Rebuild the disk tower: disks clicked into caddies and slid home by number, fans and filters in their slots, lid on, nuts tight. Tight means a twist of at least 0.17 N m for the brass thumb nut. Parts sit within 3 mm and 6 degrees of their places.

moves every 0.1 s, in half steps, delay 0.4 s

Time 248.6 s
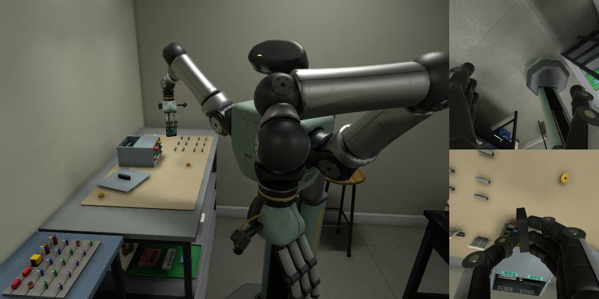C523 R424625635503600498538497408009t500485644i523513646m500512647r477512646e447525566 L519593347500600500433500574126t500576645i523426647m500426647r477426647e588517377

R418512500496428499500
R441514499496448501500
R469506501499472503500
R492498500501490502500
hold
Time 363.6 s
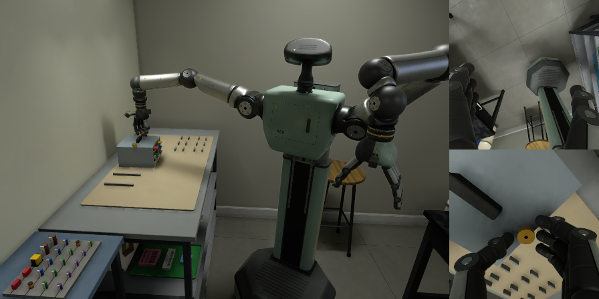C523 R385639647501600499431501572034t500474645i523525646m500525647r477524647e457557623 L592593416500600500417500555126t500576645i523426647m500426647r477426647e652517462

R543474484e548454540
R543476484e548458533
R552474480500500500500
R574460469e574446542
R585452465500500500500e583440537
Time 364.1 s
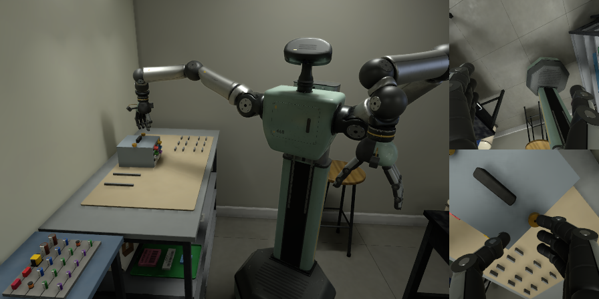C523 R390629644500600499431501572036t500472645i523525647m500526647r477525647e462548628 L593593416500600500417500555126t500576645i523426647m500426647r477426647e652517462

R577460470e567456525
R552474478500500500500
R524488488
hold
hold
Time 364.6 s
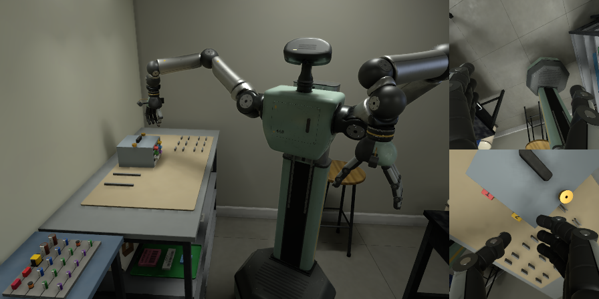C523 R408620637500600500431500572035t500473645i523525647m500526647r477525647e481534639 L592593416500600500417500555126t500576645i523426647m500426647r477426647e652517462

hold
hold
hold
hold
hold
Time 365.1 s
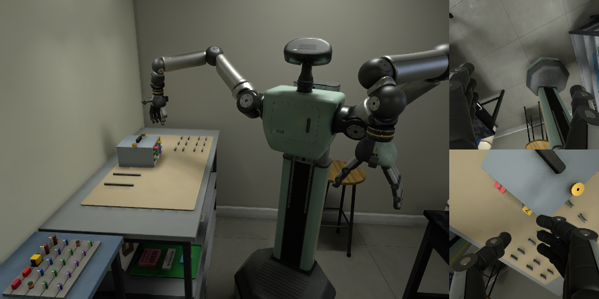C523 R412618635500600500431500572035t500473645i523525647m500526647r477525647e486531641 L592593416500600500417500555126t500576645i523426647m500426647r477426647e652517462

hold
hold
hold
hold
hold
